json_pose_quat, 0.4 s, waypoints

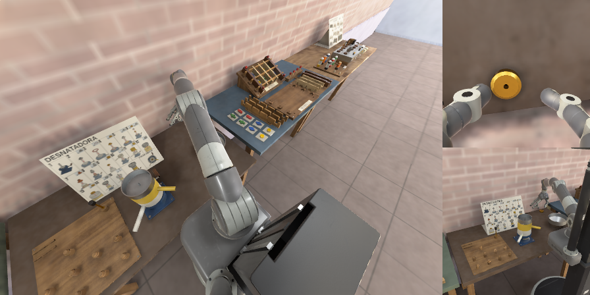R 772 -232 67, 0 5 -100, 15 99 5, 60, tips 0 -43 176, 30 124 157, 0 41 178, -30 124 157. Base. Camera -4 108 793, 45 -39 -80, -65 -76 0
{"arm": {"position": [0.772, -0.232, 0.067], "rotation": [0.003, -0.073, -0.997, -0.025], "gripper": 0.060, "thumb": [0.000, -0.043, 0.176], "index": [0.030, 0.124, 0.157], "middle": [0.000, 0.041, 0.178], "ring": [-0.030, 0.124, 0.157]}, "base": [0.000, 0.000, 0.000]}

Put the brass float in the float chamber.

{"arm": {"position": [0.783, -0.245, 0.053], "rotation": [-0.003, -0.076, -0.997, -0.026], "ring": [-0.030, 0.125, 0.157]}}
